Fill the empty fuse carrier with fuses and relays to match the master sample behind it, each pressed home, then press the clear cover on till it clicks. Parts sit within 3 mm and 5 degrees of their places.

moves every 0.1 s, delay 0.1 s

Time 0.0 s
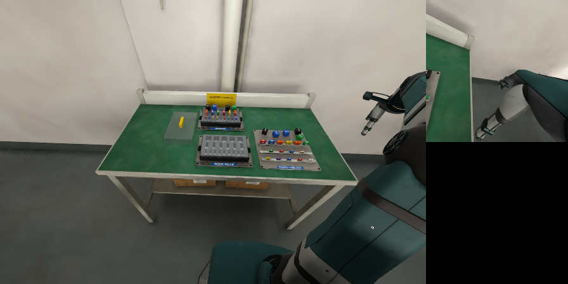C547 R651598371500600500569500573096t515488623i521606624m504606625e573539284 E509547

hold
B500500502
B500500507
B500500514
B500500521
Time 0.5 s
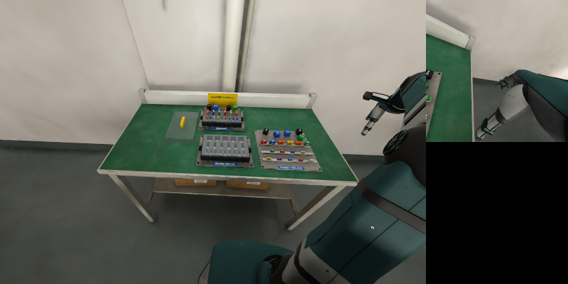C547 R651598371500600500569500573096t515488623i521606624m504606625e573539284 E509547

B500500528
R499500501 B500500535
B500500541
B500500547
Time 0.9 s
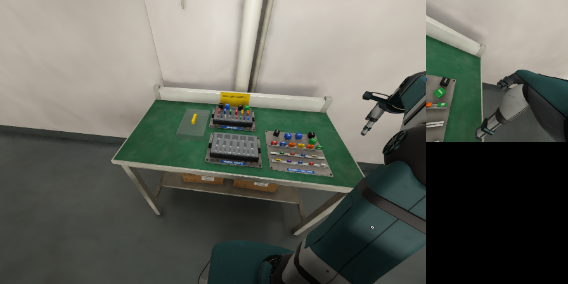C547 R651599372500600500569500573096t515488623i521606624m504606625e573539284 E509547

B500500552
B500500557
B500500562
R499500500 B500500567
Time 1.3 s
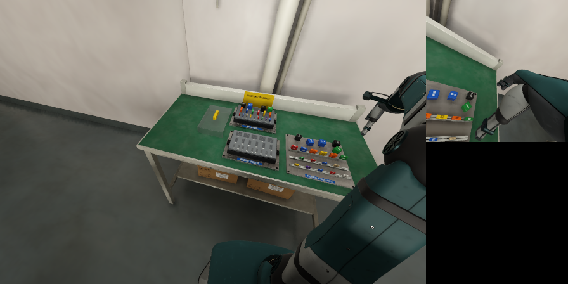C547 R651599372500600500569500573096t515488623i521606624m504606625e573539284 E509547

B500500571
B500500574
B500500577
B500500579
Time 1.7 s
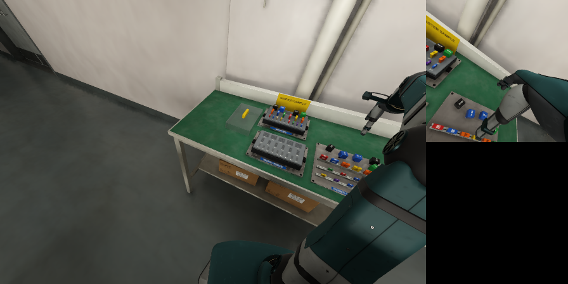C547 R650599372500600500568500573096t515488623i521606624m504606625e573539284 E509547

B500500581
B500500582
B500500583
R499500501 B500500583
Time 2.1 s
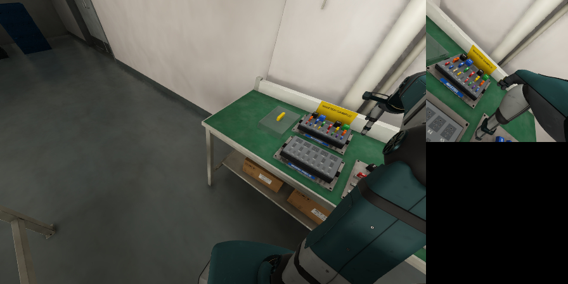C547 R650599372500600500568500573096t515488623i521606624m504606625e573539284 E509547

B500500583
B500500582
B500500579
B500500577
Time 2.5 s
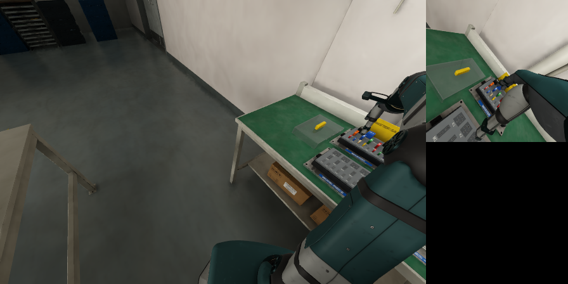C547 R650599372500600500568500573096t515488623i521606624m504606625e573539284 E509547

B500500574
R500499500 B500500571
B500500567
R500500500 B500500562
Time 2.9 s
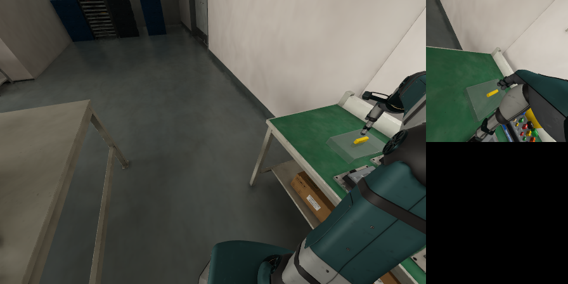C547 R650598372500600500568500573096t515488623i521606624m504606625e573539284 E509547

B500500557
R500500500 B500500552
B500500546
R500500500 B500500540
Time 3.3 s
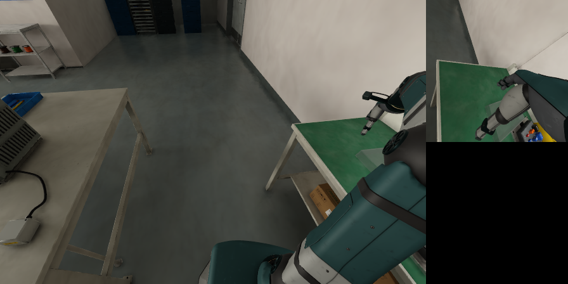C547 R651598372500600500568500573096t515488623i521606624m504606625e573539284 E509547

B500500534
R500500500 B500500527
R501500500 B500500521
B500500514
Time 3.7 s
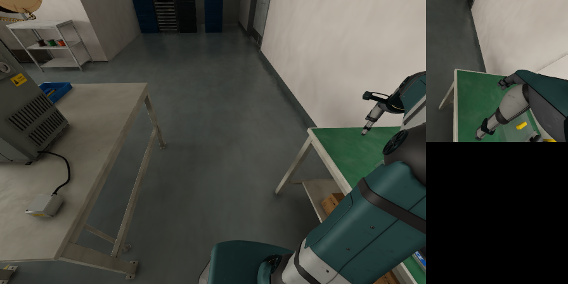C547 R651598372500600500569500573096t515488623i521606624m504606625e573539284 E509547

R501500499 B500500507
R500500499 B501500498
B505500486
B510500472
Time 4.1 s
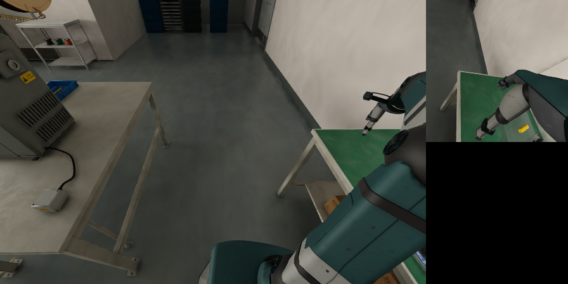C546 R651598371500600500569500573096t515488623i521606624m504606625e573539284 E509547

R501501501 B515499460
R501500500 B519499449
R501500500 B522499441
R501500500 B524499434
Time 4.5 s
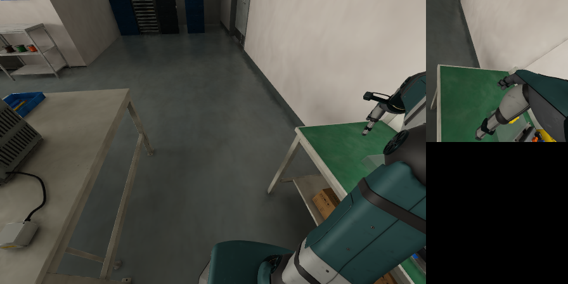C547 R651598371500600500569500573096t515488623i521606624m504606625e573539284 E509547

B526498428
B528498425
B528498427
B526498431
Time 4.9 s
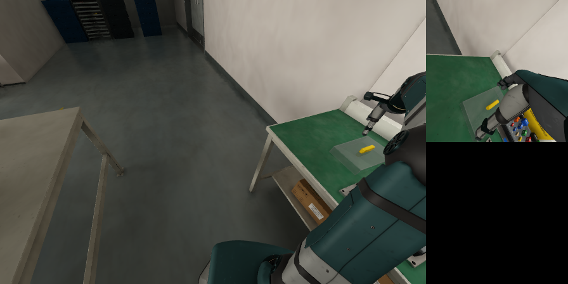C547 R651598371500600500569500573096t515488623i521606624m504606625e573539284 E509547

B524498435
B521499443
B518499452
B514499462
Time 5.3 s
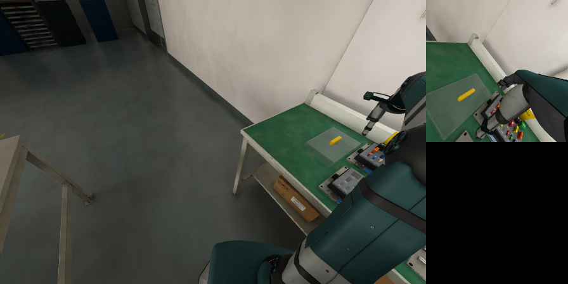C547 R651598371500600500569500573096t515488623i521606624m504606625e573539284 E509547

B510499474
R499500500 B505500488
R498500500
hold
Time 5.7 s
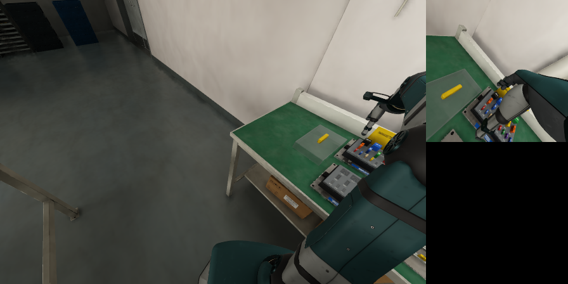C547 R651599371500600500569500573096t515488623i521606624m504606625e573539284 E509547

hold
hold
E497500
E481500
E454500
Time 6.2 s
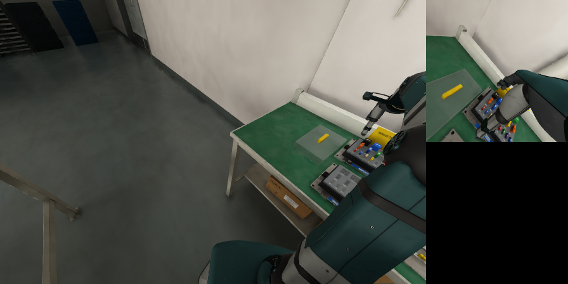C547 R650599373500600500568500573096t515488623i521606624m504606625e573539284 E508547

E422499
E391499
E368499
E353499
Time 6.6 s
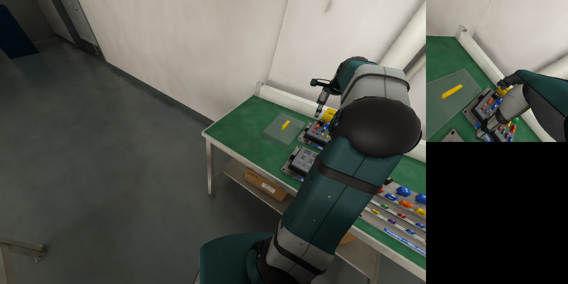C546 R592599416500600500539500592096t515488623i521606624m504606625e550539306 E488546

E348499
E354499
E369499
E394499
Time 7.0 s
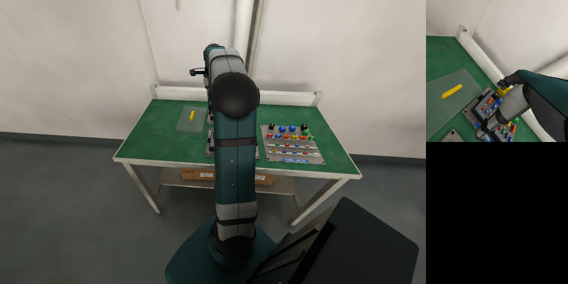C546 R462599435500600500475500597096t515488623i521606624m504606625e495539322 E451546

E427500
hold
hold
hold
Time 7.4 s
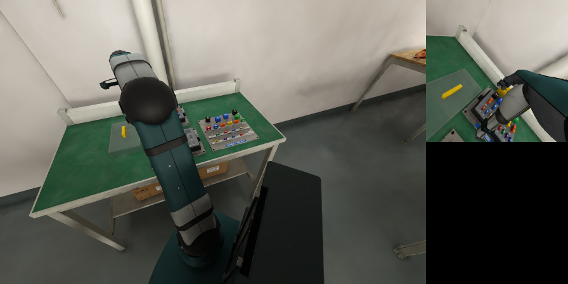C546 R401599413500600500446500584096t515488623i521606624m504606625e467539317 E433546

hold
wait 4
Ri498500500m500487500
Ri496500500m500461491
Ri495500500m501443468
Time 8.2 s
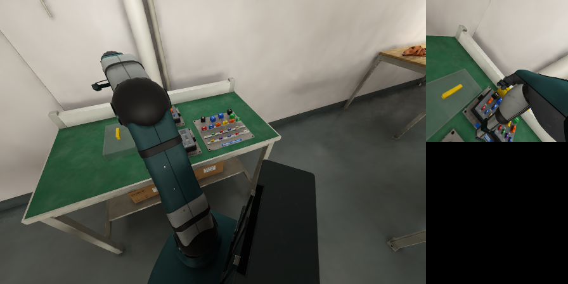C546 R399599412500600500445500584096t515488623i520606624m504600625e467539316 E432546

Ri496500500m502452453
Rm502475458
Rm501493477
hold
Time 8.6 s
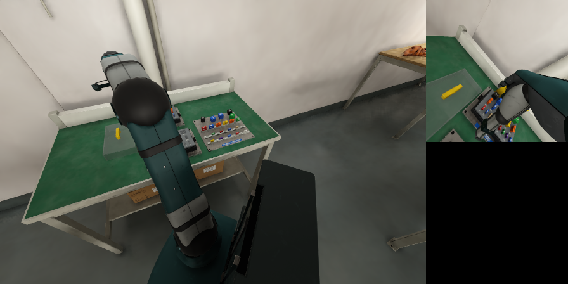C546 R399599412500600500445500584072t515488623i516605624m506544578e467539316 E432546

hold
R500499500
R500496500e500496500
R500490500e500490500
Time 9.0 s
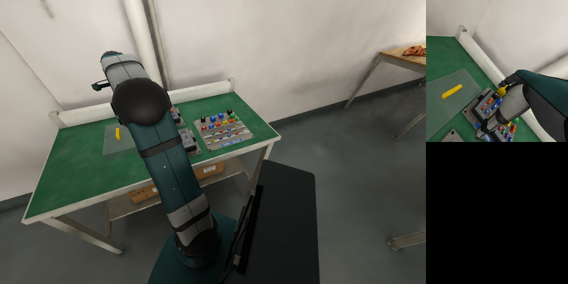C546 R399598412500600500445500584072t515488623i516605624m506544575e467539316 E432546

R500484500e500484500
R500480500e500481500
R500476500e500480500
R500475500e500480500
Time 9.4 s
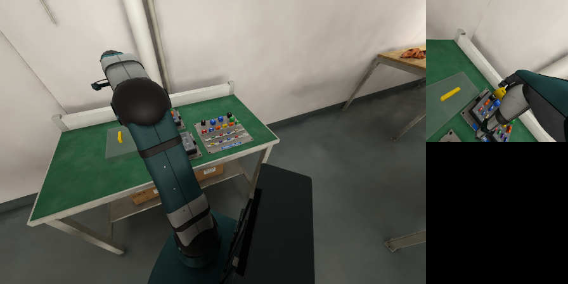C546 R399597412500600500445500584072t515488623i516605624m506544575e467539316 E432546

R500478500e500480500
R500480500e500480500
R500482500e500480500
R500481500e500480500
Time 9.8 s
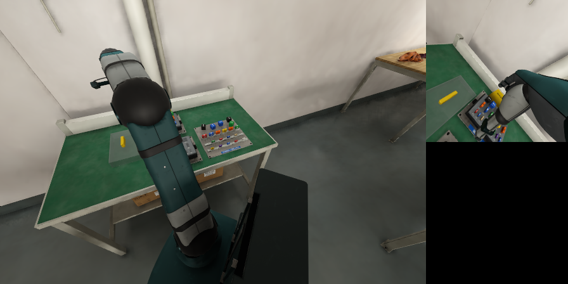C546 R399597412500600500445500584072t515488623i516605624m506544575e467539316 E432546

R500480500e500480500
R500479500e500480500
R500481500e500480500
R500481500e500480500
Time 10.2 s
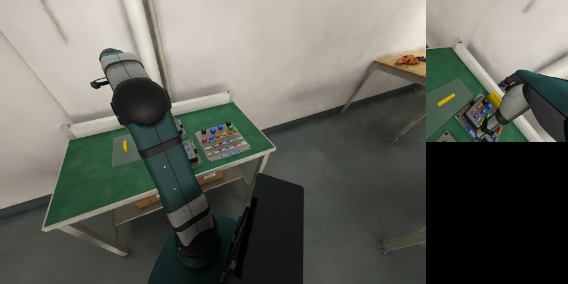C546 R399597413500600500445500584072t515488623i516605624m506544575e467539316 E432546

R500480500e500480500
R500480499e500480500
R500481499e500480500
R500481500e500480500
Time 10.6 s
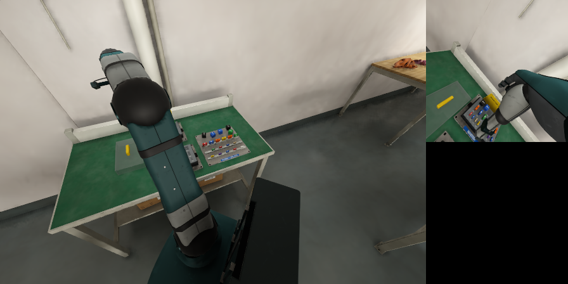C546 R399597412500600500445500584072t515488623i516605624m506544575e467539316 E432546

R500480500e500480500
R500480500e500480500
R500482500e500480500
R500485500e500480501
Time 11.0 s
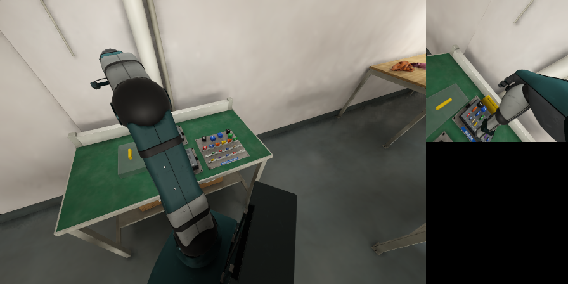C546 R399597412500600500445500584072t515488623i516605624m506544575e467539316 E432546

R500491500e500485500
R500496500
hold
hold
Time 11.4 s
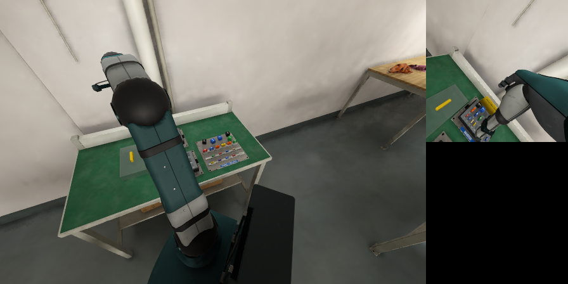C546 R399599412500600500445500584072t515488623i516605624m506544575e467539316 E432546

hold
hold
R512504504500502500500t500505501i500491501
R525508507501504499500t500512501i500483501
R535511510501505499500t500513501i500484501
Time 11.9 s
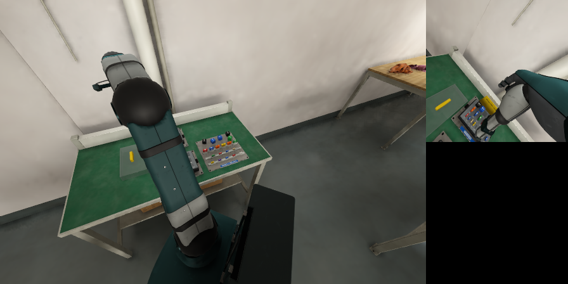C546 R403600413500600500447500585067t515490624i516600625m506544575e469538316 E432546

R539513511501505499500t500513500i500487500
R541514511501506499500t500512500i500486500
R542514512501506499500t500513500i500487500
R543514512500506498500t500513500i500490500
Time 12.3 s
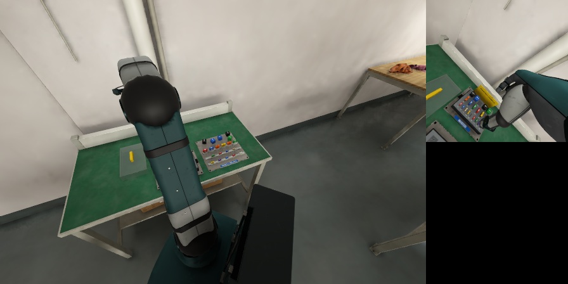C546 R420606418501600502454499589041t515506624i516581625m506544575e474537315 E432546

R543514513500506498500t500511500
R543514513501506499500t500503500i500496500m500500499
R543514512501506499500t501515498i502483497m500500497
R543514512501506499500t500503500i500499500m500500499
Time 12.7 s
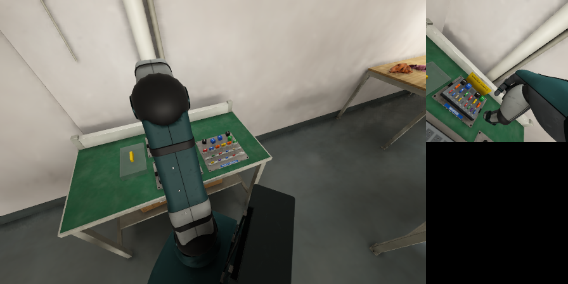C546 R438612423504600502463499593026t515517624i516573625m506544574e477537316 E432546

R543514512500506498500t500511498i500491498
R543515512500506498500t499496501i498509502m500500502
R543516512501506498500i499506501
R542517512501506498500
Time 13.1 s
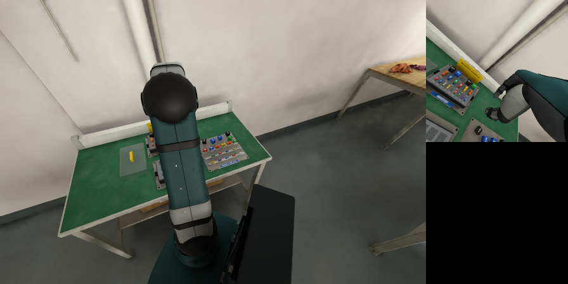C546 R456619428506600502472499596016t515524624i516568625m506543574e481538319 E432546

R542519512501506498500
R543523512501505497500
R543525512501504497500
R542526511501504497500
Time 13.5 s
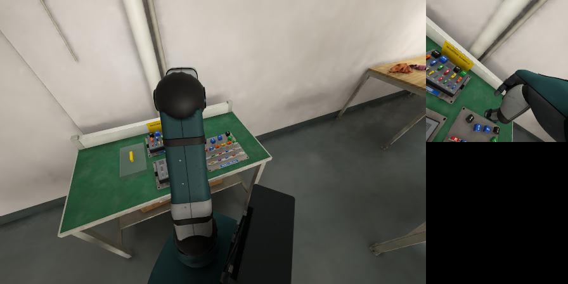C546 R474628433510599503479499598023t515521625i515573626m506544574e485540325 E432546

R542527511501504497500
R542528511501503496500
R541528511501503496500
R541528511501503497500
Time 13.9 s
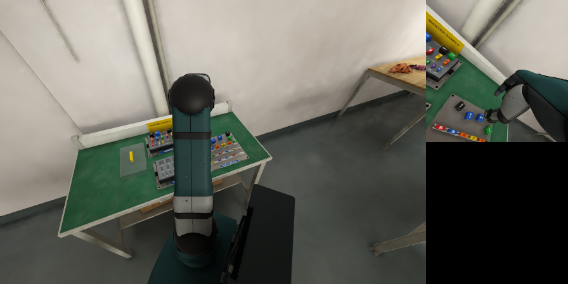C546 R492641438514599503485499599023t515520625i515573626m506544574e490545333 E432546

R541528511501503496500
R542528511500503496500
R542528511500503496500
R541528511501502496500
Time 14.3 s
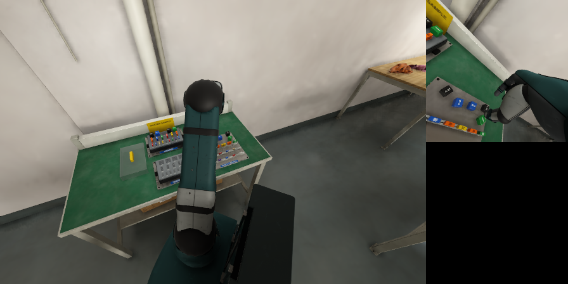C546 R510653443519598502489500599023t515520625i515573626m506544574e497553342 E432546

R540527511501502497500
R536525509500502497500
R532521508500502497500
R524516506
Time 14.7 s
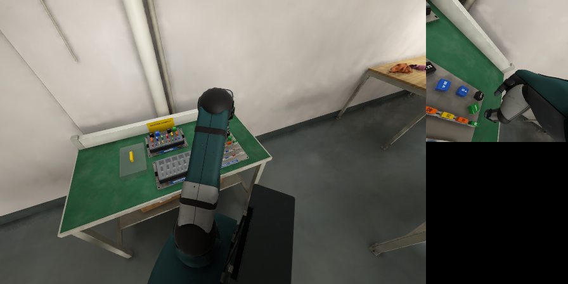C546 R526665448524597502492500600023t515520625i515573626m506544574e504563349 E432546

R516510504
R508505502501500499500
R503501500
hold
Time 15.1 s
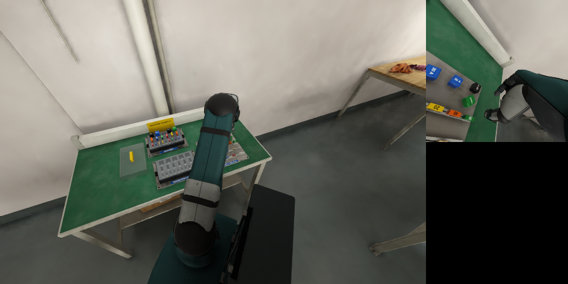C546 R532669450526597502493500600023t515520625i515573626m506544574e506565351 E432546

R500499500500500500500
hold
hold
hold
R488505501500495497500
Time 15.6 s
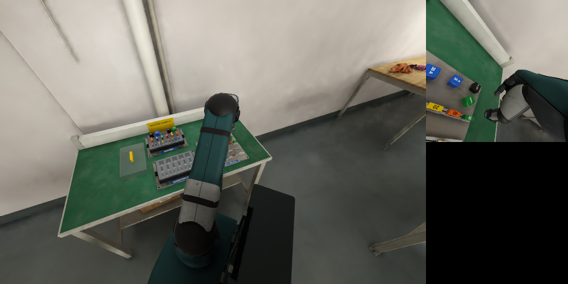C546 R532669450526597502493500600023t515520625i515573626m506544574e506565351 E432546

R476510503501490495500
R465515504502485492500
R460519504502483491500
R465523504501487493500
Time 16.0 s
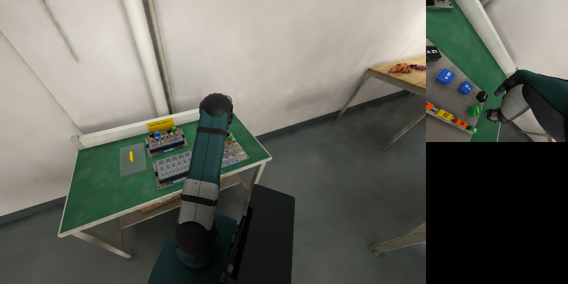C546 R519675452535593510473500596023t515520625i515573626m506544574e500567353 E432546

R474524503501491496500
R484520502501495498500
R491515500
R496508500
